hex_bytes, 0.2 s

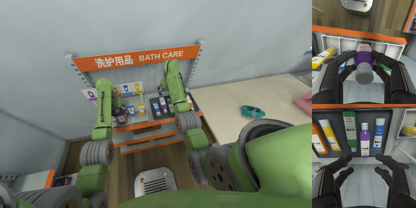R 73 587 553, -5 98 20, -98 0 -22, 55, tips 18 -36 147, 18 36 147, -18 36 147, -18 -36 147. L -259 617 381, 0 100 -1, -95 0 -32, 31, tips 19 23 146, 18 -24 146, -18 -21 145, -18 22 145. Base. Camera 778, 0 80 59, 100 0 0

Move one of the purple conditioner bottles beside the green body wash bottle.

8008008008008008008F880080080080080080080080080080080080082D87C79E7FF80482BDF3800800800800800800800800800800800800800800800
